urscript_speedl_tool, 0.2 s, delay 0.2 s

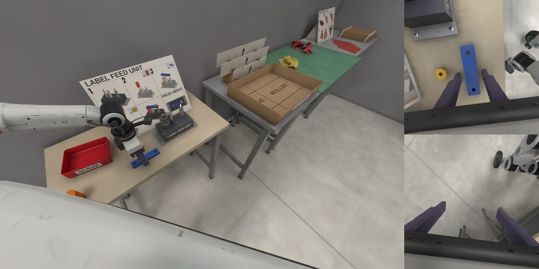R 546 204 58, 0 100 0, -97 0 24, 128. L -263 532 294, 0 100 0, 63 0 -78, 52. Camera 546, 0 78 63, 100 0 0

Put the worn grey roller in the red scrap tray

speedl(in_tool([0.000, 0.000, 0.000, 0.00, 0.00, 0.00]), a=5) # right
rq_move(0) # right
speedl(in_tool([0.000, 0.000, -0.198, 0.00, 0.00, 0.00]), a=5) # left
rq_move(151) # left
